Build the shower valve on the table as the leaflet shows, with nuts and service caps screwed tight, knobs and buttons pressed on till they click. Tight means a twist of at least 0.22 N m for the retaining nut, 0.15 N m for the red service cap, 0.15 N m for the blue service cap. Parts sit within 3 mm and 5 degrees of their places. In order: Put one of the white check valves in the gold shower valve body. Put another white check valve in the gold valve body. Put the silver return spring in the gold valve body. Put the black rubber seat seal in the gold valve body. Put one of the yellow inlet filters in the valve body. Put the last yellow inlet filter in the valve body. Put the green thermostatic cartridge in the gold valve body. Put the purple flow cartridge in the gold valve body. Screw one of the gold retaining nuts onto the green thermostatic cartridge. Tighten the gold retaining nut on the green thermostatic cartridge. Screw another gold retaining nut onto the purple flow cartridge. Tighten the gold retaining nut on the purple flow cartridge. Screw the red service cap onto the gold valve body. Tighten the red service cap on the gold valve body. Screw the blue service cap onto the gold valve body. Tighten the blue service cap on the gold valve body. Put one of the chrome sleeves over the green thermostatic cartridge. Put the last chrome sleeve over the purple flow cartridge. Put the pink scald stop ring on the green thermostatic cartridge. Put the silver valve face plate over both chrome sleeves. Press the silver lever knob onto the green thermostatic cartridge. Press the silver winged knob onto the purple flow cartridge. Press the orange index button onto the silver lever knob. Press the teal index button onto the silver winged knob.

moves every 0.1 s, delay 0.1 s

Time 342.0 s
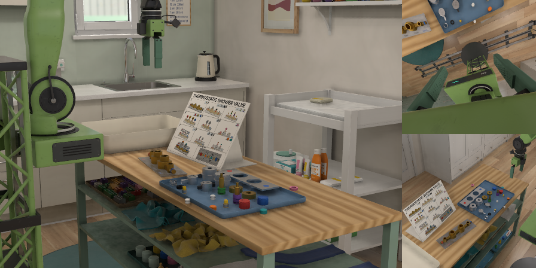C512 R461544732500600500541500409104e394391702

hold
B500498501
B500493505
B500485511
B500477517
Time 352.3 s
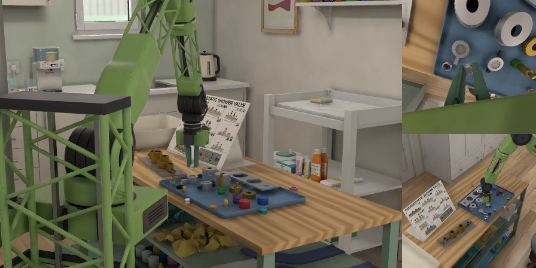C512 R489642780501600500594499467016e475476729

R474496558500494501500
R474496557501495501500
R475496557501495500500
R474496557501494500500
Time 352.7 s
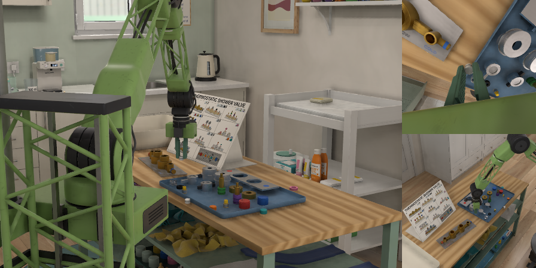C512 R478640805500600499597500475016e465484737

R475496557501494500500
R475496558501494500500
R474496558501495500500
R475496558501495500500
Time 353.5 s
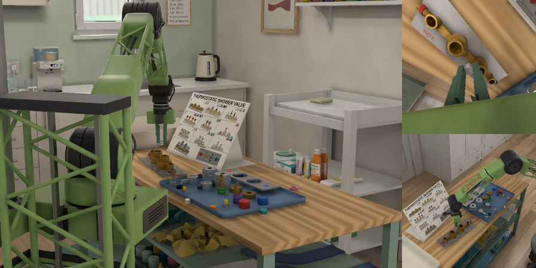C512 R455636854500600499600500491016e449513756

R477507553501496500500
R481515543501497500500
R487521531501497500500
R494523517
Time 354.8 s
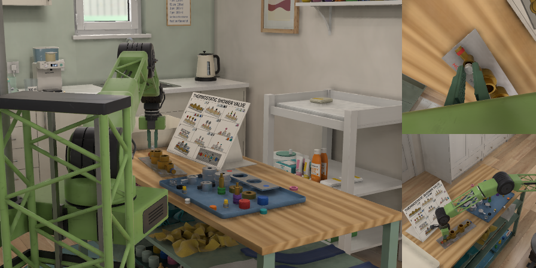C512 R447649874500600500600500497016e444542767

R500503500500504500500
R500503500500508500500
R500502500500510500500
R500501500500511500500
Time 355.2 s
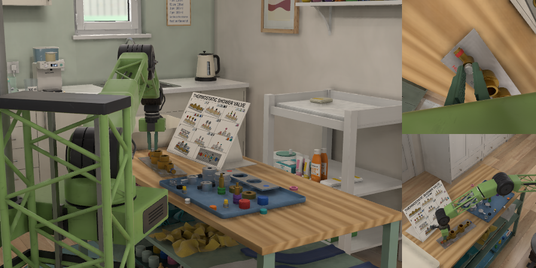C512 R446650874500600500599500490016e444543768

R500502500500510500500
R500503500500510500500
R500503500500508500500
R500502500501505500500
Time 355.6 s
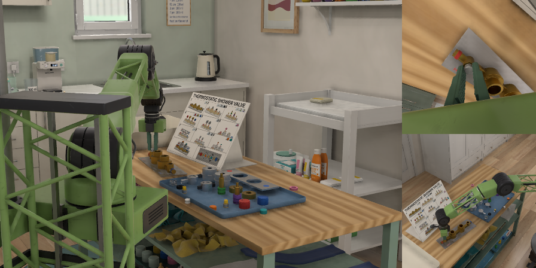C512 R446651874500600500597500474016e444544768

hold
hold
R500500500499500500510
R500500500499500500507
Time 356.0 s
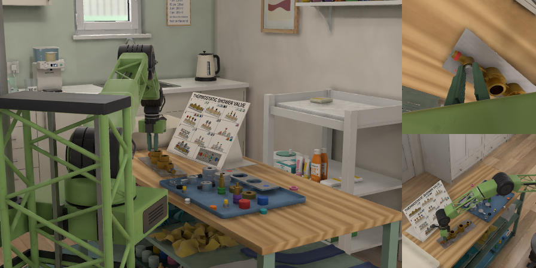C512 R446651874500600500596500472016e444544768

R500500500500500500500
hold
hold
hold
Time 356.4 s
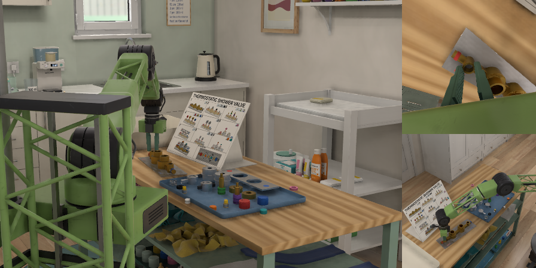C512 R446651874500600500596500472023e444543768

R501488497500501500500
R503476492500502500500
R506470478500504500500
R509475466500505500503
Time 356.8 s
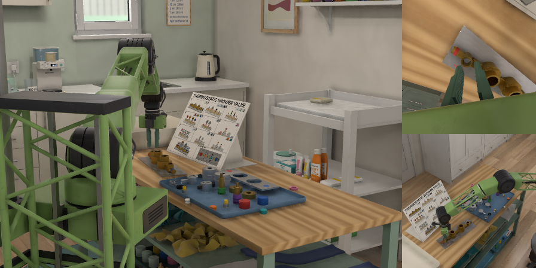C512 R448643870500600500595500469023e445533764

R512481455500506500500
R515490447500507500500
R516497442499507500500
R516499440499508500500
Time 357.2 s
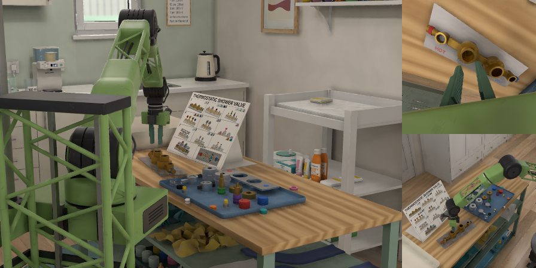C512 R454638848500600501591500460026e448508754

R516501439499508500500
R517502439499508500500
R517502439499509500500
R516502439499509500500
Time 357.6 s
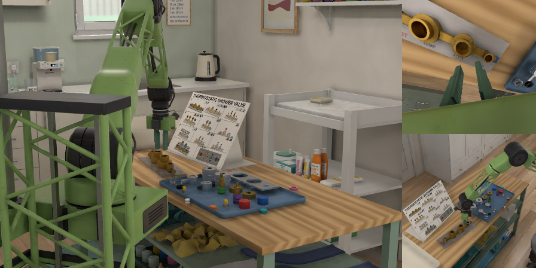C512 R461639822500600501586500448026e453491743

R516502439499509500500
R517502439499509500500
R516501439499510500500
R516501439499510500500
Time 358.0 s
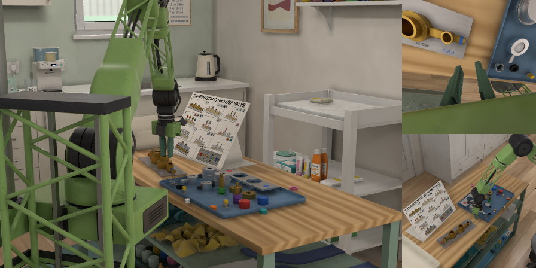C512 R468640795500600501577500437026e459479734

R517502440499509500500
R517502440500509500500
R516502439500509500500
R516502439499508500500
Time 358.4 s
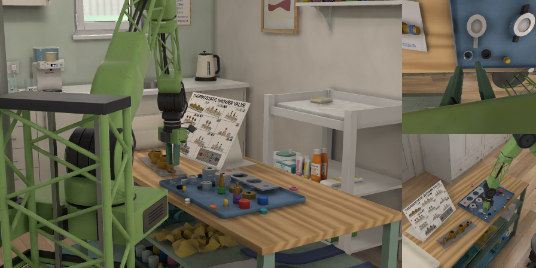C512 R476640769500600501568501427026e466470725

R517503440499508500500
R517502440499508500500
R516504440499508500500
R515509442499507500500
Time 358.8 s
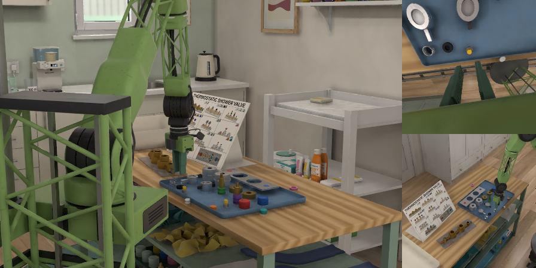C512 R483642743501600501559500419026e475466719

R513515451499506501500
R510521463500505501500
R506524477500503500500
R503522490499502500500
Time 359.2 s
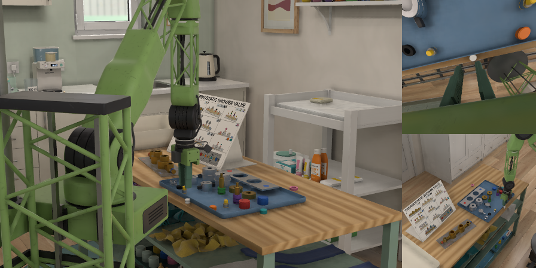C512 R487650726500600501553501415026e486471721

R501514497
R500506500
hold
hold
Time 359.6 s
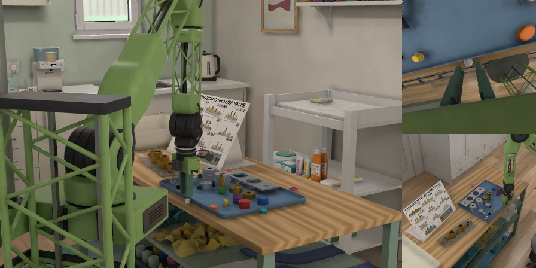C512 R488654725500600500552500414026e487475723

hold
R500508500
R500515500
R500516501
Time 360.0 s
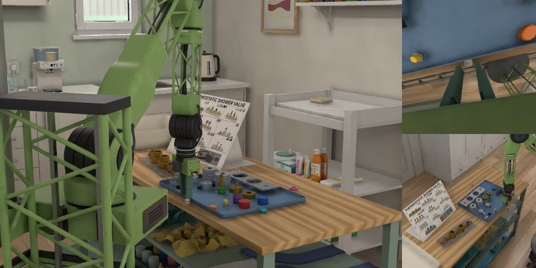C512 R488657726500600500552500414026e488478726

R500510500
R500505500
hold
hold
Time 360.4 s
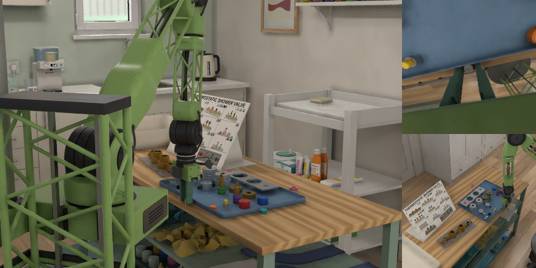C512 R488660726500600500552500414026e489481728

R500500500500500500483
R500500500
hold
hold
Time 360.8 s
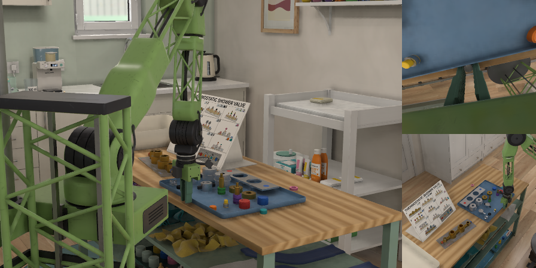C512 R488660726500600500552500414017e489481728

hold
hold
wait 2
R500487501
R499472503
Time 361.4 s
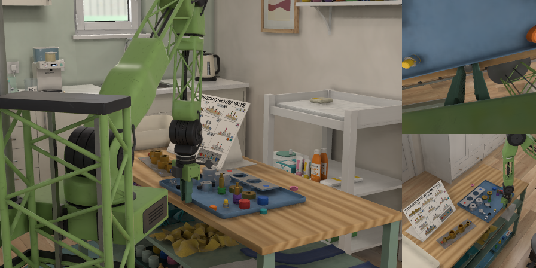C512 R488658726500600500552500414017e488479727

R497459513501498500500
R495455527500497500500
R491463543500497500500
R489476554500497500500
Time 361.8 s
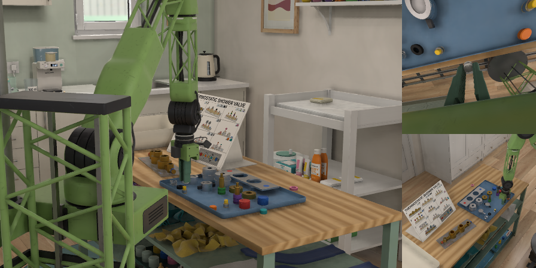C512 R485640736500600500555500416017e478464716

R488489561500497500500
R487495561500496500500
R487499562500496500500
R488500563501496500500
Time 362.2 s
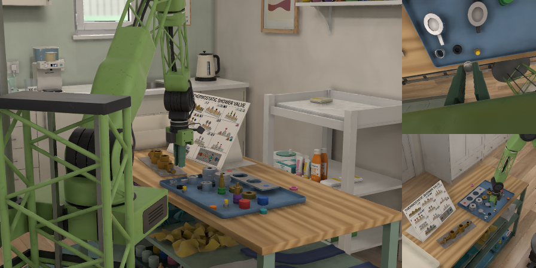C512 R480637763500600499559499419017e469467721

R488499562501496500500
R487499562501497500500
R487500562501497500500
R488501562501496500500
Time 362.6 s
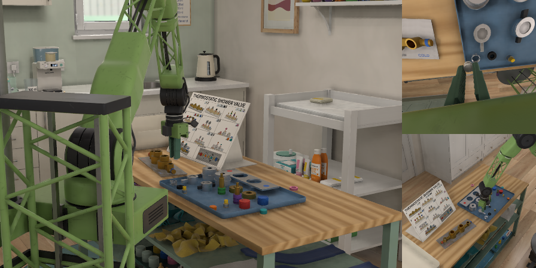C512 R474637790500600499563499422017e463475730

R488503561501496500500
R488507557501497500500
R490514547
R493519535501499500500
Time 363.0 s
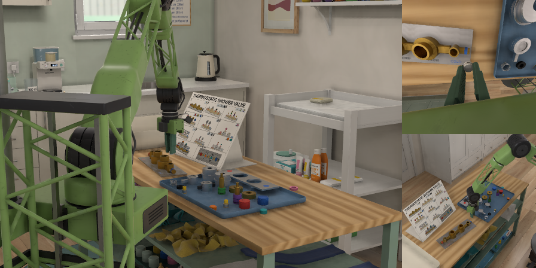C512 R469639814500600500567499425017e459487741

R497521519
R499519507501499500500
R500511500
hold
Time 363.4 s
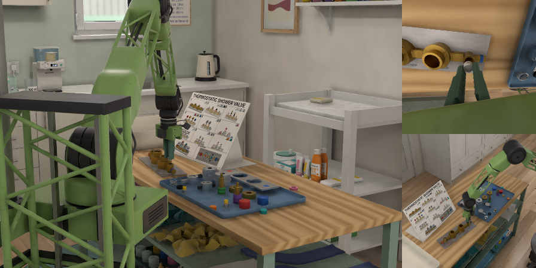C512 R468647819500600500568500426017e458495745

hold
hold
R501504500
R501506500
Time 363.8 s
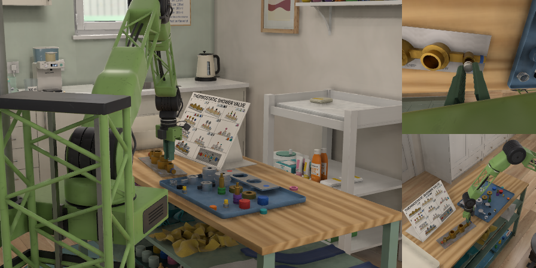C512 R468647819500600500568500426017e458495746

R500507501
R500505500500499500500
R500504500500496500500
R501503500500492500500
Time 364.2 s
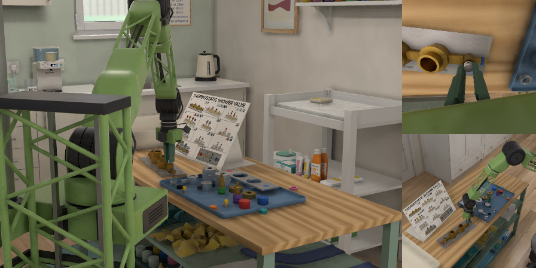C512 R468650819500600500569500428017e458496747

R501502500500490500500
R500502499500490500500
R500502499500490500500
R500502500500490500500
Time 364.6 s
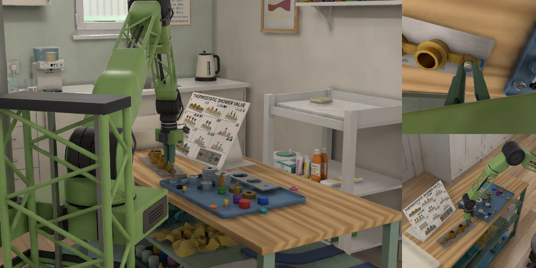C512 R468650819500600501580500439017e459497747

R501502500500492500500
R501502500500495500500
R500502500
hold
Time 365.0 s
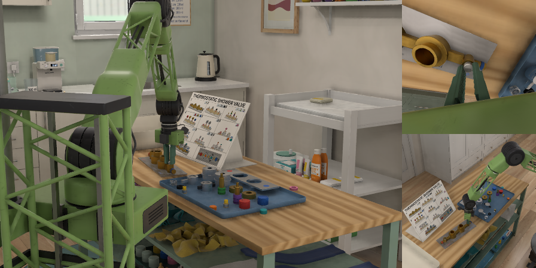C512 R468651819500600500584500446017e459497747

hold
R500500500500500500510
R500500500500500500506
hold
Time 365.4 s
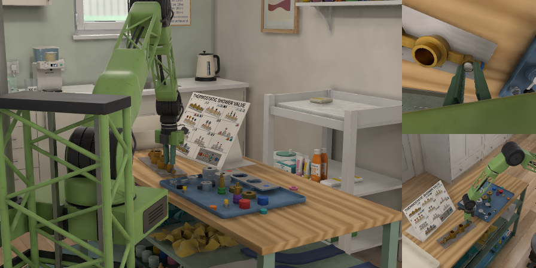C512 R468651819500600500584500446023e459497747

hold
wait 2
R501492495500495500500
R502484487500488500500
R504483471500478500500
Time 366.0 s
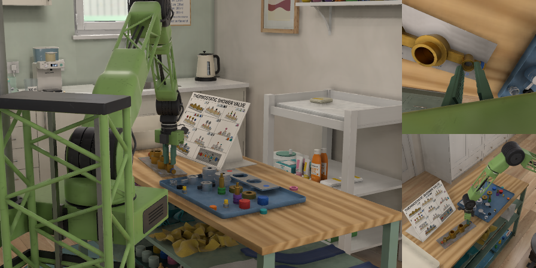C512 R468649817500600500587500451023e459494745

R505488457499469500507
R506493452499464500500
R506496452500462500514
R506501452500462500500
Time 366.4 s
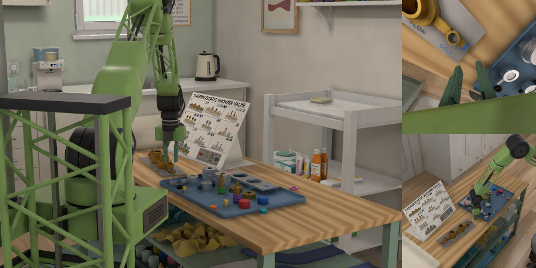C512 R471645799500600500600500496032e462483737

R505503453500464500500
R505508460499470500500
R504512469499477500500
R502515482499486500500
